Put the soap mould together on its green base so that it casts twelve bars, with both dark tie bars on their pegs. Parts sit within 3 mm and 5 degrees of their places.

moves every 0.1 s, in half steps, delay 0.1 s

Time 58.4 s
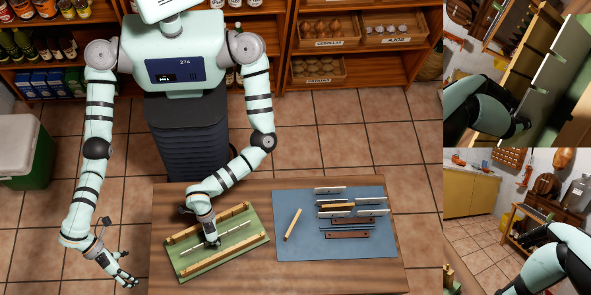C563 R421820310544589511541491409081t513490603i518589604m503590605e391794397 L482860341520598505473501596000t513467604i517454605m504456605e524807410

R501520514511498509500e504490497
R501504507e502490496
hold
hold
hold
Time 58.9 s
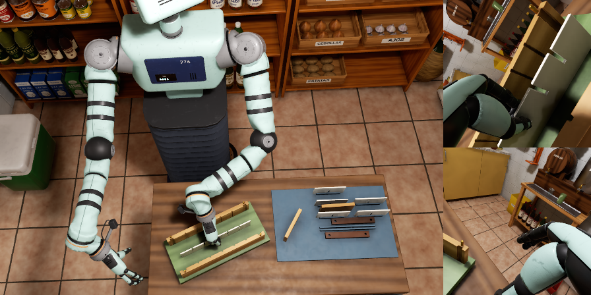C563 R421825312539590518542500409081t513490603i518589604m503590605e392794397 L482860341520598505473501596000t513467604i517454605m504456605e524807410

hold
hold
R502492505
R501490507
hold
hold
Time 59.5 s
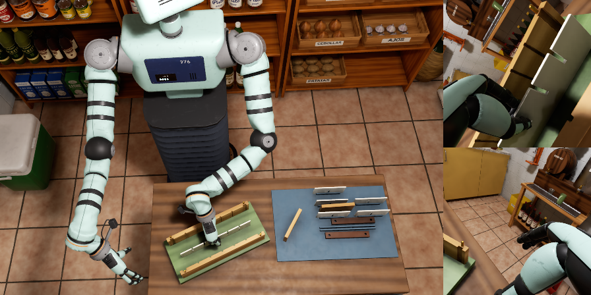C563 R421824313538590518543500409081t513490603i518589604m503590605e392794397 L482860341520598505473501596000t513467604i517454605m504456605e524807410

hold
Rt500504501i500496501m500495500 Lt500494498i500504498m500502499
R502496505t500510501i500490501m500490500 Lt500499500i500501500m500501500
Rt500511501i500488501m500488500 Lt500501500i500499500m500499500
Rt500513500i500488500m500488500 Lt500501500i500499500m500498500
Rt500511500i500489500m500488500 Lt500502500i500498500m500498500
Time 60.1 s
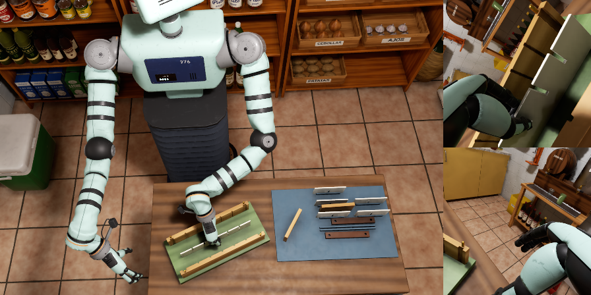C563 R421824313539590518543500409067t513499605i518578606m503579605e392795398 L482860341520598505473501596002t513468605i517453606m504455605e524807410

Rt500512500i500489500m500488500 Lt500502500i500497500m500497500
Rt500505500i500498500m500498500 Lt500507500i500493500m500492500
Rt501517498i500490499m500495499 Lt500507500i500493500m500491500
Rt500502500i500497500m500497500 Lt500506500m500493500
Rt500508499i500493499m500495499
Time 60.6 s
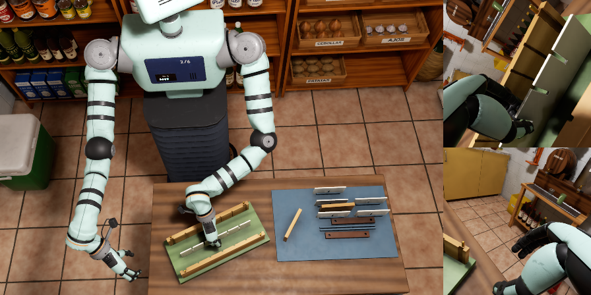C563 R421824313539590518543500409038t513516604i518565605m504568605e392795398 L482860341520598505473501596016t513474605i517446606m504446605e524807410

Rt499496500i500501500m500498500
Lt500501500
hold
R503498504
hold
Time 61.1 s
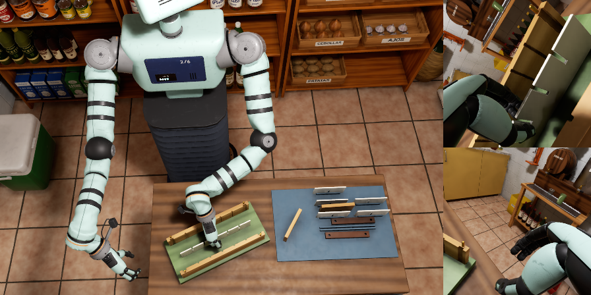C563 R421824313539590518542500409038t512514604i518564605m504565605e392795397 L482860341520598505473501596020t513477605i517445606m504444605e524807410

L501496503
R502496505 L501482503
R503496506 L504450502
L518428501501502498500
L548430499502504496500e544476495
